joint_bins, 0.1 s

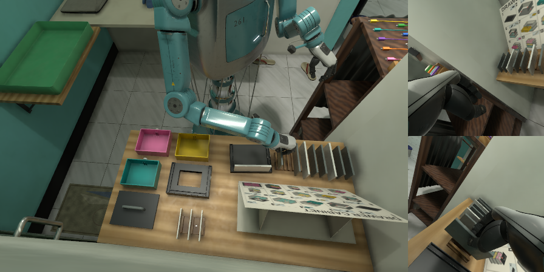R joints 27 26 -36 85 51 -53 -22, 491 -129 94, 3 8 -100, 67 73 8, 2, tips 15 38 124, 21 55 125, 5 55 125. L joints 12 12 -35 132 -19 -106 41, 390 152 227, 8 7 -99, -96 -25 -9, 16, tips 15 -31 124, 21 -62 125, 4 -62 125. Torso joints 419. Base. Camera 601 -555 878, -40 26 -88, 63 77 -6

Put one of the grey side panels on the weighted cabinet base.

129 129 127 128 129 123 128 0 128 128 128 128 128 128 128 128 128 128 128 128 128 128 128 128 43 128 128 128 128 128 128 128 128 128 128 128 128 128
